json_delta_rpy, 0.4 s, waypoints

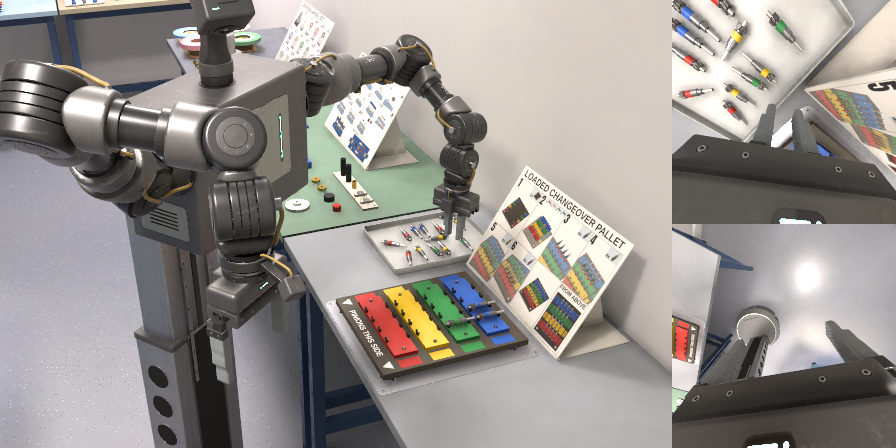R 452 -446 462, 0 0 -100, 0 -100 0, 110. L 317 562 95, 0 0 -100, 98 -19 0, 24. Base. Camera 977 -1086 1107, -46 74 -49, 85 52 -1

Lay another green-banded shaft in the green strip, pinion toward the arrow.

{"right": {"position": {"x": 0.2, "y": -0.3, "z": -0.2}}, "left": {"position": {"x": -4.7, "y": 79.5, "z": -25.2}, "rotation": {"roll": 0.2, "pitch": -0.2, "yaw": 50.5}}, "base": {"forward": 0.0, "left": 0.1, "turn_left": 0.0}}
